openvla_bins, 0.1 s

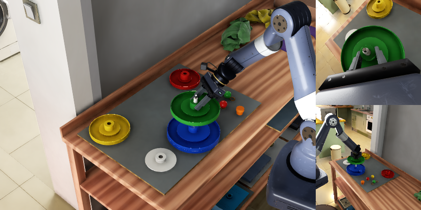R 149 -7 1704, -64 69 34, -28 -62 73, 40. Base. Camera 1280, 0 -76 -65

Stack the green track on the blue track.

128 139 138 128 128 128 83 128 128 128
